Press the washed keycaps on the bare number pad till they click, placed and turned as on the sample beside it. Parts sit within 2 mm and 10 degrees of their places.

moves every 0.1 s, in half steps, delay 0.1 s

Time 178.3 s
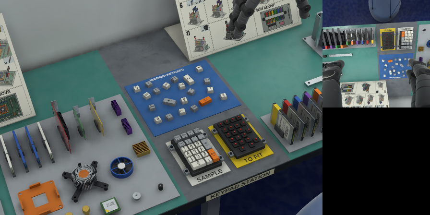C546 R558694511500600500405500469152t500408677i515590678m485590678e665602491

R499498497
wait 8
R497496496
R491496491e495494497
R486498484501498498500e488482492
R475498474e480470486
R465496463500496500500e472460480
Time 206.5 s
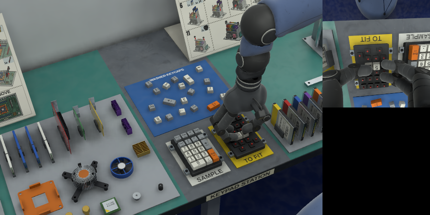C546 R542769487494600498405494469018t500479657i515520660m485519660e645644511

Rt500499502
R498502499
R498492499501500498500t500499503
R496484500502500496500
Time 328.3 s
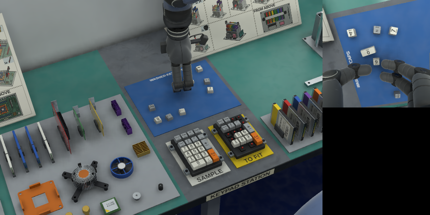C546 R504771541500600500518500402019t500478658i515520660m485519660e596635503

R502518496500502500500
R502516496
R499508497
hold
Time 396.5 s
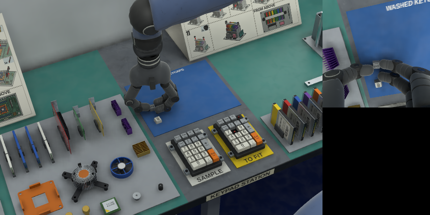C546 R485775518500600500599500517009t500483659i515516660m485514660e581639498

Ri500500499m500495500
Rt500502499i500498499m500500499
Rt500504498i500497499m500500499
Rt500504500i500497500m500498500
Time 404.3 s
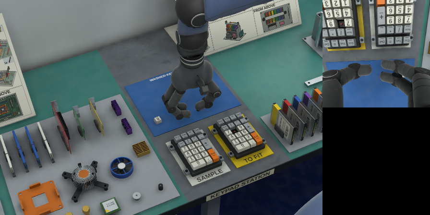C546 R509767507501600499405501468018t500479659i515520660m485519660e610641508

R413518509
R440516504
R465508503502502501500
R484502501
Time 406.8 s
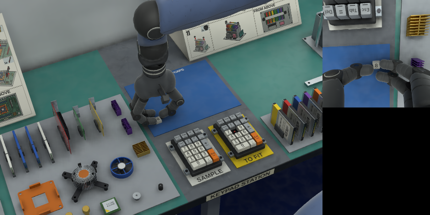C546 R487775509500600500405501469007t500482659i515516660m485509660e589650504

Rt500505500i500496500m500498500
R498496499t500501499i500499500m500499500
R498490499t500503498i500497498m500498499
R499484497m500498499
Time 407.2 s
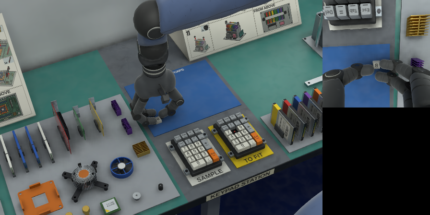C546 R487775509500600500405500469005t500484659i515516661m485508660e589650504

R499474497t500504498i500496498m500497499e497486496
R500468496500498500500e500478496
R505466494500490500500i500495498m500499500
R512468493500476500500
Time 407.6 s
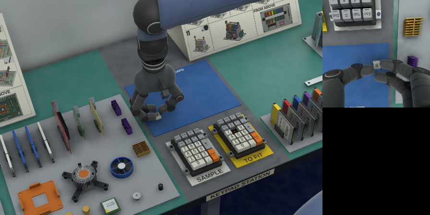C546 R487770509500600500405500468004t500484658i515516661m485505658e590646504

R527476486500454500500
R538484481498434499500
R551488478499414497500e530458497
R557494475501404498500e532450494
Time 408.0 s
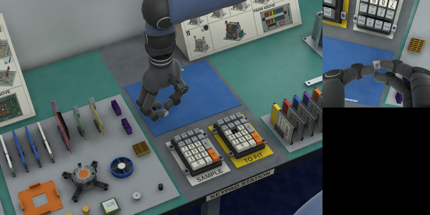C546 R493765506500600500421500438004t500484659i515516661m485505659e595639504

R558496473500400500500e536456495
R557498475498402499500e536460495
R557500475498400499500e532462494
R560498474498398499500e534456490
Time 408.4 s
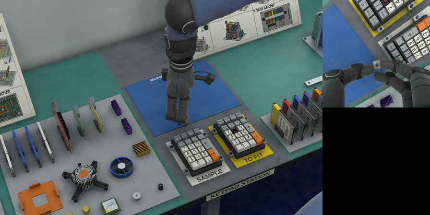C546 R506765501500600501484501401004t500484659i515516661m485505659e603627502

R559496475498400499500
R559496475500400500500
R561496476500400500500e531458486
R559498475499400497500
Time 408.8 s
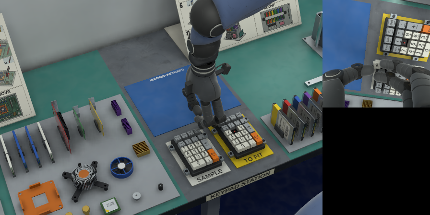C546 R520765496499600501559501419004t500484659i515516661m485505659e612617500

R556500476499402497500
R554502477498406499500
R551500478498412499500e552512512
R544500479500422500500t500503499i500494497e566542528
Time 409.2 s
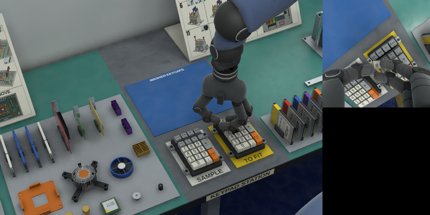C546 R534765492500600500598500481004t500484659i515516661m485505659e618609497

R532502485500444500500e544532519
R518500491501466498500
R505498494501482498500
hold
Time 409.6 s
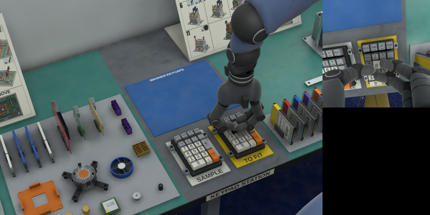C546 R541766490499600500597500525004t500484659i515516660m485505659e627613500

hold
R501498498498502499500
hold
hold
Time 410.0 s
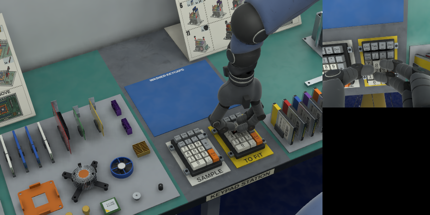C546 R542766489500600500596500527004t500484659i515516660m485505659e627613500

R497502496500496500500
R495506496500494500500
R495510496
R497510496
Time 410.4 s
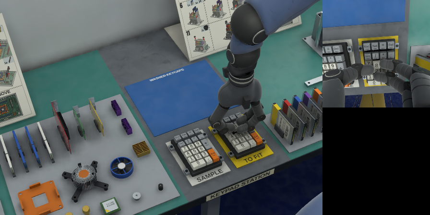C546 R541767489500600500595500530004t500484659i515516660m485505659e626614500

R499510497
R499508497
R499504497502498501500
hold
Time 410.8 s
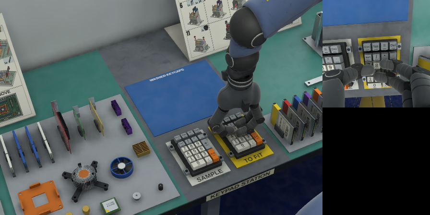C546 R541769489500600500595500530004t500484659i515516660m485505659e626615501

hold
R499502497i500495498m500499500
R499500497t500501500i500498500m500499500
Rt500499500i500501500m500501500
R499498497t500497500i500502500m500503500
R498496499t500496500i500504500m500505500
